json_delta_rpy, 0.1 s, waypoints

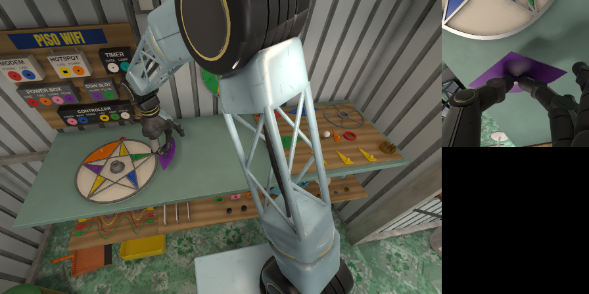R 586 300 109, -4 -8 -100, 90 -43 0, 6, tips 0 -15 175, 30 95 176, 0 14 178, -30 95 176. Base. Camera 17 189 724, 65 -13 -75, -19 -98 0

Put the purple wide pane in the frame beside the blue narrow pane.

{"arm": {"position": {"x": -16.2, "y": 74.4, "z": -10.0}, "rotation": {"roll": 0.3, "pitch": 0.1, "yaw": -0.5}, "grip": 0.00, "thumb": {"thumb_x": 0.0, "thumb_y": 14.8, "thumb_z": -6.4}, "index": {"index_x": 0.0, "index_y": -0.2, "index_z": 0.1}, "middle": {"middle_x": 0.0, "middle_y": -22.6, "middle_z": -10.6}, "ring": {"ring_x": 0.0, "ring_y": 0.3, "ring_z": 0.0}}}
